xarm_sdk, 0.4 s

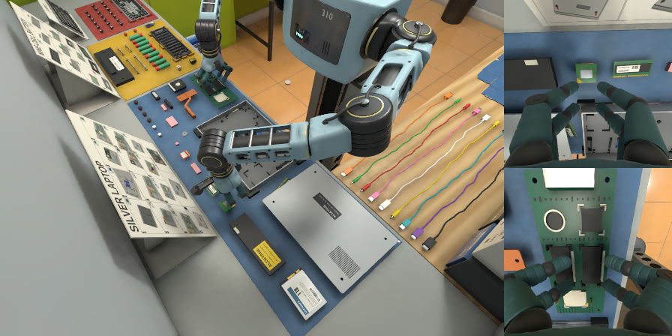R 279 -327 21, 0 0 -100, -100 3 0, 39, tips 19 -28 112, 19 28 112, -19 28 112, -19 -28 113. L 536 133 62, -8 0 -100, -6 -100 0, 25, tips 19 20 131, 19 -21 131, -19 -21 131, -19 21 131. Base. Camera 703 467 750, -33 -44 -84, -78 62 -2
right.set_servo_cartesian([279.5, -326.7, 21.0, 179.8, 0.0, -91.8])
right.set_gripper_position(298)
right.move_thumb(18.6, -27.6, 111.8)
right.move_index(18.6, 27.9, 112.2)
right.move_middle(-18.6, 27.9, 112.2)
right.move_ring(-18.6, -28.1, 112.5)
left.set_servo_cartesian([535.6, 132.9, 61.8, 179.9, 4.8, -3.4])
left.set_gripper_position(188)
left.move_thumb(18.6, 20.3, 131.2)
left.move_index(18.6, -20.6, 131.4)
left.move_middle(-18.6, -20.6, 131.4)
left.move_ring(-18.6, 20.7, 131.4)
base.move(0.0, 0.0, 0.0)

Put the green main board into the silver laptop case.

right.set_servo_cartesian([279.2, -326.6, 7.5, 179.9, 0.0, -91.7])
right.move_thumb(18.6, -27.8, 111.9)
right.move_index(18.6, 27.9, 112.1)
right.move_middle(-18.6, 28.5, 112.0)
right.move_ring(-18.6, -28.6, 113.2)
left.set_servo_cartesian([535.5, 133.1, 61.8, 179.8, 4.8, -3.4])
left.set_gripper_position(187)
left.move_thumb(18.6, 20.5, 131.3)
left.move_index(18.6, -20.5, 131.5)
left.move_middle(-18.6, -20.5, 131.5)
left.move_ring(-18.6, 20.6, 131.4)
base.move(-0.1, -0.2, 0.0)
